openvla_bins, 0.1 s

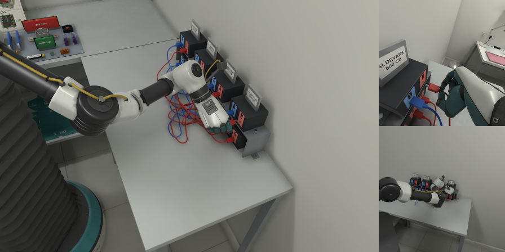R 119 7 954, 34 52 79, 41 67 -62, 0, tips 17 36 107, 19 52 108, 7 45 62, -10 43 56, -22 42 51. Base. Camera 825, 6 -66 -75

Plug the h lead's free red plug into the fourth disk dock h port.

129 129 128 129 131 133 0 128 128 128 128 128 128 128 128 128 128 128 128 128 128 128 128 128 128
